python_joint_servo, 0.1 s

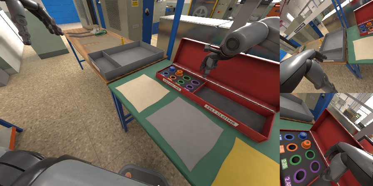R joints 83 73 -64 86 -103 71 -140, 651 -216 128, 0 1 -100, 100 -9 0, 48, tips 16 14 124, 26 79 124, 6 79 125, -13 40 66. L joints -23 97 71 109 102 -98 23, 412 445 322, 0 0 -100, -100 0 0, 96, tips 17 13 122, 29 -106 123, 6 -107 125, -18 -107 121. Torso joints 461. Base. Head 14 46. Camera 129 20 417, 68 17 -72, 25 -97 0
right.servo_j([1.450, 1.268, -1.124, 1.510, -1.800, 1.242, -2.443])
right.gripper.move(0.048)
right.move_thumb(0.016, 0.014, 0.124)
right.move_index(0.026, 0.079, 0.124)
right.move_middle(0.006, 0.079, 0.125)
right.move_ring(-0.013, 0.040, 0.066)
left.servo_j([-0.397, 1.694, 1.231, 1.906, 1.781, -1.705, 0.393])
left.gripper.move(0.096)
left.move_thumb(0.017, 0.013, 0.122)
left.move_index(0.029, -0.106, 0.123)
left.move_middle(0.006, -0.107, 0.125)
left.move_ring(-0.018, -0.107, 0.121)
torso.move(0.461)
base.move(0.000, 0.000, 0.000)
head.move(0.249, 0.798)

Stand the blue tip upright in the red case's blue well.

right.servo_j([1.404, 1.442, -1.102, 1.650, -1.767, 1.253, -2.404])
right.move_index(0.026, 0.079, 0.125)
left.servo_j([-0.397, 1.694, 1.232, 1.907, 1.779, -1.705, 0.392])
base.move(0.000, 0.000, 0.001)
